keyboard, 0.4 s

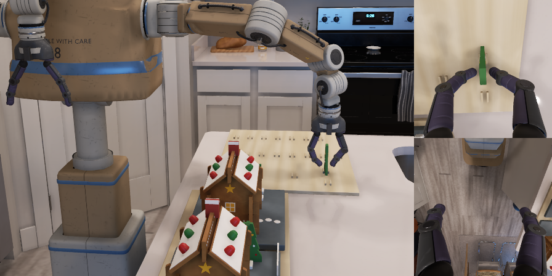R -411 314 1306, 0 100 0, 99 0 -13, 126, tips 0 -74 146, 0 74 147. L 332 556 1497, 2 99 14, 99 0 -15, 20, tips 0 18 145, 0 -19 146. Base. Camera 604, -1 30 95, 100 2 0

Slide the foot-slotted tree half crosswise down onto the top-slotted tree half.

L> x8 thumb 0 -5 0 index 0 4 0
